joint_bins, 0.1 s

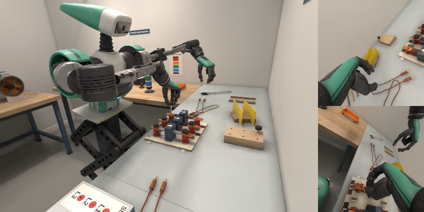R joints 103 25 -93 122 74 -53 28, 341 114 915, 0 0 -100, 26 96 0, 18, tips 16 30 124, 24 62 125, 6 64 125, -10 43 56, -22 42 51. L joints 112 93 -88 122 90 -65 11, 462 333 992, 0 0 -100, -94 34 0, 32, tips 15 -24 125, 23 -70 125, 6 -70 125, -10 -40 66, -22 -39 59. Torso joints 200. Base. Camera 701 -630 1216, -47 81 -36, 88 48 -6

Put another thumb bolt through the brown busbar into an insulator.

127 128 127 128 126 129 129 8 128 128 128 128 128 128 128 128 128 128 128 128 128 128 128 128 128 128 128 128 128 128 82 128 128 128 128 128 128 128 128 128 128 128 128 128 128 128 128 128 128 128
